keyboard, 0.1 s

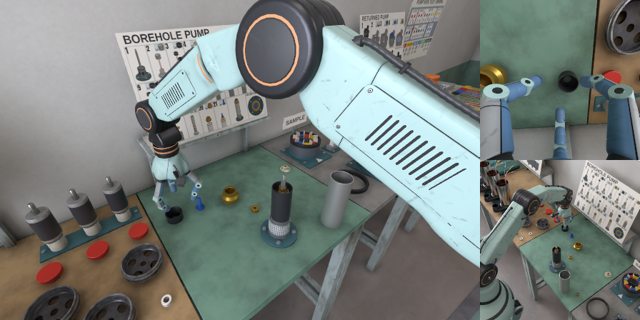R -188 444 494, 0 100 0, -100 0 -1, 70, tips 0 -43 145, 37 22 146, -37 21 145. Base. Camera 1336, -2 55 84, 100 3 0

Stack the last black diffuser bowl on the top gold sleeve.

> a6 f8 w2 q1
